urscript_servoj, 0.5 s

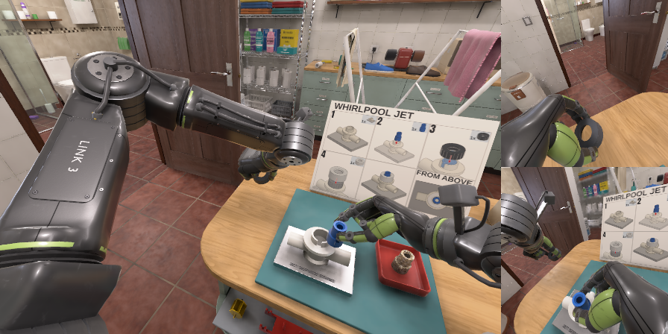R joints 80 42 -76 118 -109 42 -100, 434 43 152, -23 73 -65, 95 31 1, 11, tips 15 27 124, 16 61 126, 7 45 63, -10 42 56, -22 41 51. L joints 123 34 -126 105 75 -96 162, 534 276 133, 42 5 -91, 2 -100 -5, 42, tips 15 -18 124, 24 -75 126, 6 -75 126, -10 -43 56, -22 -42 51. Torso joints 350. Base. Camera 99 46 488, 71 43 -56, 52 -85 0
servoj([1.3957, 0.7266, -1.3334, 2.0600, -1.9042, 0.7283, -1.7390]) # right
rq_move(227) # right
set_thumb([0.015, 0.027, 0.124]) # right
set_index([0.016, 0.061, 0.126]) # right
set_middle([0.007, 0.045, 0.063]) # right
set_ring([-0.010, 0.042, 0.056]) # right
set_little([-0.022, 0.041, 0.051]) # right
servoj([2.1484, 0.5974, -2.2042, 1.8293, 1.3104, -1.6678, 2.8306]) # left
rq_move(143) # left
set_thumb([0.015, -0.018, 0.124]) # left
set_index([0.024, -0.075, 0.126]) # left
set_middle([0.006, -0.075, 0.126]) # left
set_ring([-0.010, -0.043, 0.056]) # left
set_little([-0.022, -0.042, 0.051]) # left
set_torso([0.350])
set_base([0.000, 0.000, 0.0000])

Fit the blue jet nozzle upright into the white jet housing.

servoj([1.3859, 0.6194, -1.3321, 2.0320, -2.0886, 0.7973, -1.5439]) # right
rq_move(255) # right
set_thumb([0.017, 0.042, 0.120]) # right
set_index([0.018, 0.047, 0.121]) # right
set_ring([-0.011, 0.042, 0.056]) # right
set_little([-0.021, 0.041, 0.051]) # right
servoj([2.1493, 0.5986, -2.2041, 1.8309, 1.3103, -1.6675, 2.8307]) # left
rq_move(181) # left
set_thumb([0.018, -0.056, 0.111]) # left
set_index([0.021, -0.055, 0.121]) # left
set_middle([0.006, -0.055, 0.119]) # left
set_little([-0.021, -0.041, 0.052]) # left
